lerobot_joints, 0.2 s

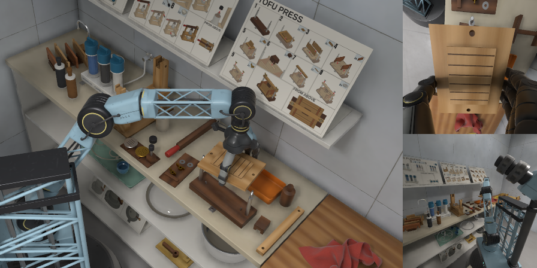R joints 88 27 -29 57 12 95 -60, -120 -697 204, -4 -5 -100, 61 -79 2, 139, tips 0 -82 177, 30 80 179, 0 80 179, -30 80 179. Torso joints 102. Camera -1097 -153 1422, 66 -27 -70, -30 -95 9
{"j1.pos": 87.6, "j2.pos": 27.3, "j3.pos": -29.3, "j4.pos": 56.7, "j5.pos": 12.2, "j6.pos": 95.3, "j7.pos": -59.8, "grip.pos": 91, "thumb_x.pos": 0.0, "thumb_y.pos": -82.1, "thumb_z.pos": 177.4, "index_x.pos": 30.3, "index_y.pos": 79.7, "index_z.pos": 179.4, "middle_x.pos": 0.0, "middle_y.pos": 79.9, "middle_z.pos": 179.1, "ring_x.pos": -30.3, "ring_y.pos": 80.2, "ring_z.pos": 178.9, "t1.pos": 102.0}

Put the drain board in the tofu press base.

{"j1.pos": 88.4, "j2.pos": 27.3, "j3.pos": -30.4, "j4.pos": 57.6, "j5.pos": 13.5, "j6.pos": 97.7, "j7.pos": -54.6, "grip.pos": 81, "thumb_x.pos": 0.0, "thumb_y.pos": -59.9, "thumb_z.pos": 181.5, "index_x.pos": 30.3, "index_y.pos": 69.1, "index_z.pos": 181.5, "middle_x.pos": 0.0, "middle_y.pos": 68.7, "middle_z.pos": 181.4, "ring_x.pos": -30.3, "ring_y.pos": 69.0, "ring_z.pos": 181.3, "t1.pos": 102.1}
